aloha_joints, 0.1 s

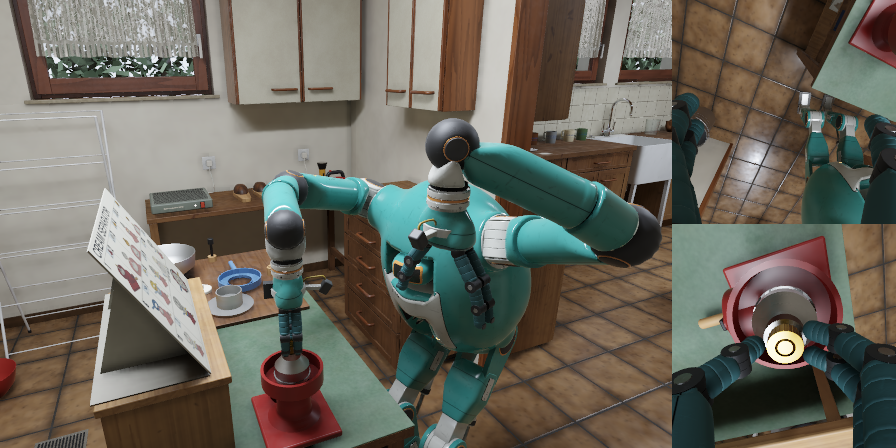R joints 131 24 -88 59 111 -88 1, 553 70 187, 0 0 -100, 49 87 0, 30, tips 0 -24 146, 12 23 146, -12 23 147. L joints 132 91 -72 97 -64 115 -43, 441 337 356, 0 -1 -100, 9 -100 1, 126, tips 0 75 145, 12 -74 147, -12 -74 147. Torso joints 400. Base. Camera 941 727 685, -58 -75 -32, -79 61 -1
[2.304, 1.583, -1.253, 1.688, -1.121, 2.005, -0.753, 1.00, 0.000, 0.075, 0.145, 0.012, -0.074, 0.147, -0.012, -0.074, 0.147, 2.291, 0.423, -1.541, 1.036, 1.938, -1.540, 0.019, 0.24, 0.000, -0.024, 0.146, 0.012, 0.023, 0.146, -0.012, 0.023, 0.147, 0.400, 0.000, 0.000, 0.000]

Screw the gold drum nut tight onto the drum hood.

[2.307, 1.583, -1.251, 1.686, -1.120, 2.007, -0.753, 1.00, 0.000, 0.075, 0.145, 0.012, -0.074, 0.147, -0.012, -0.074, 0.147, 2.278, 0.425, -1.510, 1.035, 1.910, -1.555, -0.458, 0.24, 0.000, -0.024, 0.146, 0.012, 0.023, 0.146, -0.012, 0.023, 0.147, 0.400, 0.000, 0.000, 0.000]
